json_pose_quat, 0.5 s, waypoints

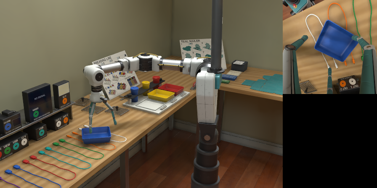R 605 107 931, -1 -1 -100, 90 43 -1, 172, tips 0 -93 200, 80 46 199, -80 46 199. Base. Camera -150 1747 1794, 28 -89 -35, -96 -30 0
{"arm": {"position": [0.605, 0.107, 0.931], "rotation": [0.002, -0.533, -0.846, 0.007], "gripper": 0.172, "thumb": [0.000, -0.093, 0.200], "index": [0.080, 0.046, 0.199], "middle": [-0.080, 0.046, 0.199]}, "base": [0.000, 0.000, 0.000]}

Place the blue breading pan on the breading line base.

{"arm": {"position": [0.613, 0.128, 0.931], "rotation": [-0.003, -0.524, -0.852, 0.000]}}
